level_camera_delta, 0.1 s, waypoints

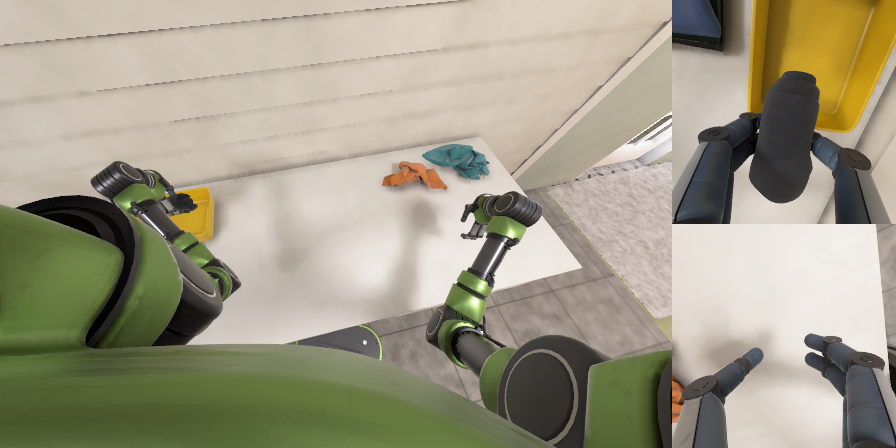R 459 699 370, 0 100 0, -8 0 -100, 45, tips 0 -32 145, 12 31 147, -12 31 147. L -559 659 431, 0 100 2, -29 -2 96, 18, tips 0 18 145, 12 -17 146, -12 -18 146. Base. Camera 1645, 0 88 48, 100 0 0

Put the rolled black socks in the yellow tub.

R500500500500500500501t500500500i500500500m500500500 L501499499500500500485t500497499i500502499m500502500 B495514502
